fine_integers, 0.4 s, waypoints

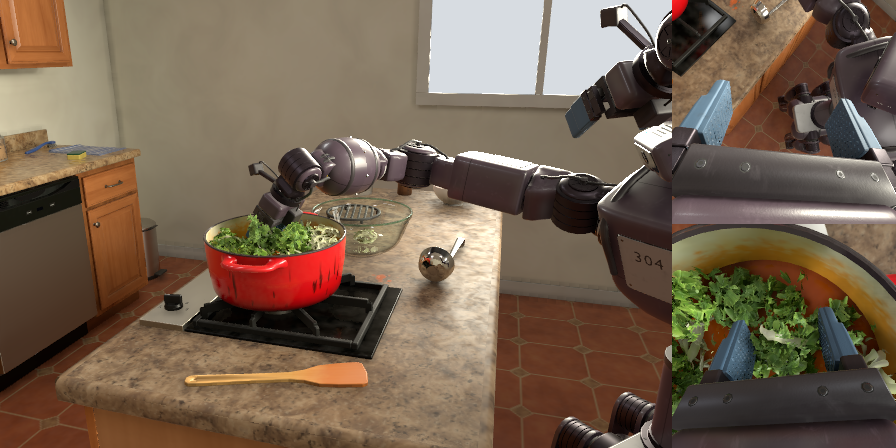R 787 -551 1062, 29 -46 -84, -85 -53 0, 63. L 486 18 1344, -27 -76 -60, -96 28 8, 94. Camera 1195 527 1436, -45 -84 -30, -88 48 0
78710,-55086,106223,24256,-13466,7159,6250,48628,1850,134390,14023,-18023,6164,9400

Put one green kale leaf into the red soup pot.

78784,-55155,105523,24259,-13475,7167,7950,48641,1804,134387,14024,-18023,6159,9400
